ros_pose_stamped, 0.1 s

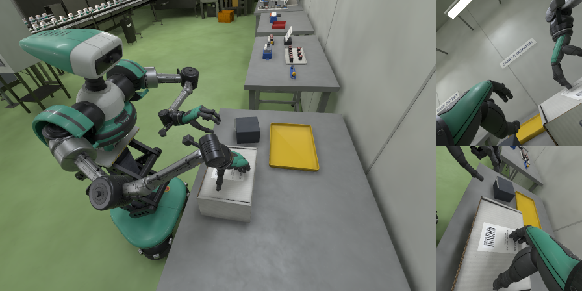R 635 -196 138, -6 -9 -99, 40 91 -11, 96, tips 15 -9 124, 21 102 125, 4 102 126, -13 103 122, -28 102 104. L 537 21 177, 87 -2 -50, -50 2 -87, 50, tips 15 -14 124, 24 -79 125, 6 -80 125, -10 -40 66, -21 -38 59. Base. Camera 737 -613 684, -21 70 -68, 97 22 -8
right_pose: {position: {x: 0.6352, y: -0.1962, z: 0.1375}, orientation: {x: -0.208, y: -0.977, z: 0.051, w: 0.019}}
right_gripper: {position: 0.0959}
right_thumb: {thumb_x: 0.0153, thumb_y: -0.0086, thumb_z: 0.1241}
right_index: {index_x: 0.0206, index_y: 0.1021, index_z: 0.1251}
right_middle: {middle_x: 0.0039, middle_y: 0.1024, middle_z: 0.1255}
right_ring: {ring_x: -0.0126, ring_y: 0.1029, ring_z: 0.1218}
right_little: {little_x: -0.0280, little_y: 0.1017, little_z: 0.1036}
left_pose: {position: {x: 0.5368, y: 0.0208, z: 0.1773}, orientation: {x: -0.602, y: 0.621, z: -0.357, w: 0.352}}
left_gripper: {position: 0.0498}
left_thumb: {thumb_x: 0.0146, thumb_y: -0.0144, thumb_z: 0.1241}
left_index: {index_x: 0.0240, index_y: -0.0788, index_z: 0.1251}
left_middle: {middle_x: 0.0064, middle_y: -0.0796, middle_z: 0.1251}
left_ring: {ring_x: -0.0097, ring_y: -0.0399, ring_z: 0.0659}
left_little: {little_x: -0.0210, little_y: -0.0385, little_z: 0.0592}
base: {forward: 0.0000, left: 0.0000, turn_left: 0.000}

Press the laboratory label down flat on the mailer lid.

right_pose: {position: {x: 0.6373, y: -0.1976, z: 0.1301}, orientation: {x: -0.208, y: -0.977, z: 0.051, w: 0.017}}
right_gripper: {position: 0.0954}
right_thumb: {thumb_x: 0.0145, thumb_y: -0.0079, thumb_z: 0.1239}
right_index: {index_x: 0.0207, index_y: 0.1029, index_z: 0.1254}
right_middle: {middle_x: 0.0046, middle_y: 0.1025, middle_z: 0.1256}
right_ring: {ring_x: -0.0126, ring_y: 0.1032, ring_z: 0.1211}
right_little: {little_x: -0.0279, little_y: 0.1022, little_z: 0.1041}
left_pose: {position: {x: 0.5369, y: 0.0205, z: 0.1771}, orientation: {x: -0.602, y: 0.621, z: -0.357, w: 0.353}}
left_gripper: {position: 0.0500}
left_thumb: {thumb_x: 0.0146, thumb_y: -0.0142, thumb_z: 0.1241}
left_index: {index_x: 0.0240, index_y: -0.0789, index_z: 0.1251}
left_middle: {middle_x: 0.0063, middle_y: -0.0796, middle_z: 0.1251}
left_ring: {ring_x: -0.0097, ring_y: -0.0398, ring_z: 0.0659}
left_little: {little_x: -0.0208, little_y: -0.0385, little_z: 0.0592}
base: {forward: 0.0001, left: 0.0001, turn_left: 0.000}
